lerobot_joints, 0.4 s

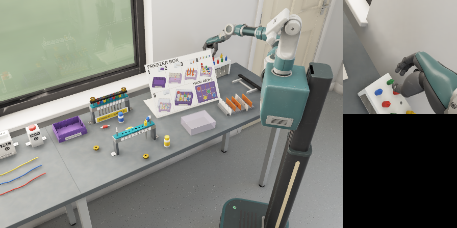R joints 83 98 -94 68 114 -40 -28, 417 -699 161, 9 -2 -100, 97 -21 9, 25, tips 15 27 125, 24 67 126, 7 67 125, -10 40 66, -21 39 59. Torso joints 701. Base. Camera 221 1261 1163, 18 -78 -61, -97 -23 1
{"j1.pos": 82.9, "j2.pos": 98.0, "j3.pos": -94.4, "j4.pos": 67.9, "j5.pos": 113.9, "j6.pos": -40.4, "j7.pos": -28.4, "grip.pos": 26, "thumb_x.pos": 15.2, "thumb_y.pos": 27.0, "thumb_z.pos": 124.5, "index_x.pos": 24.1, "index_y.pos": 67.0, "index_z.pos": 125.5, "middle_x.pos": 6.6, "middle_y.pos": 67.0, "middle_z.pos": 125.2, "ring_x.pos": -10.0, "ring_y.pos": 40.2, "ring_z.pos": 66.2, "little_x.pos": -21.1, "little_y.pos": 38.7, "little_z.pos": 59.3, "t1.pos": 701.3, "forward.pos": 0.0, "left.pos": 0.0, "turn_left.pos": 0.0}

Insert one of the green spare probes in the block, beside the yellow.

{"j1.pos": 82.2, "j2.pos": 97.3, "j3.pos": -95.8, "j4.pos": 67.0, "j5.pos": 115.7, "j6.pos": -39.3, "j7.pos": -29.6, "grip.pos": 26, "thumb_x.pos": 15.3, "thumb_y.pos": 26.9, "thumb_z.pos": 124.6, "index_x.pos": 23.4, "index_y.pos": 67.6, "index_z.pos": 125.6, "middle_x.pos": 6.7, "middle_y.pos": 67.2, "middle_z.pos": 125.3, "ring_x.pos": -10.0, "ring_y.pos": 40.2, "ring_z.pos": 65.7, "little_x.pos": -20.7, "little_y.pos": 38.8, "little_z.pos": 59.4, "t1.pos": 701.3, "forward.pos": 0.1, "left.pos": 0.2, "turn_left.pos": 0.0}
